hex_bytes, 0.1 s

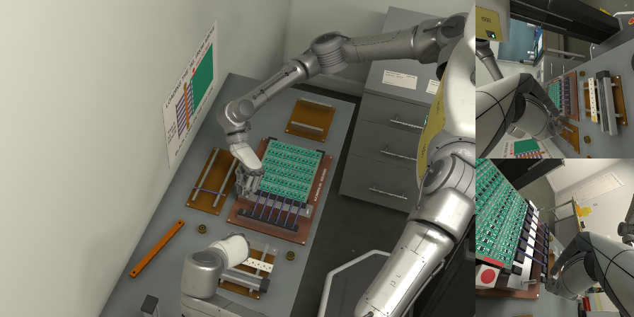R 37 1382 1016, -26 86 -44, 73 -12 -67, 3, tips 16 37 134, 17 64 136, 7 47 80, -11 43 71. L -14 1255 744, -28 76 58, -90 0 -43, 2, tips 16 -37 134, 17 -65 135, 7 -47 80, -11 -43 71. Base. Camera 1465, 1 77 64, 100 -1 0

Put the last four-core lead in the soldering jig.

7CB79780D8718378CFF9B800800800800800800800800800800800800800800800800800800F96800800800800800800800800800800800800800800800
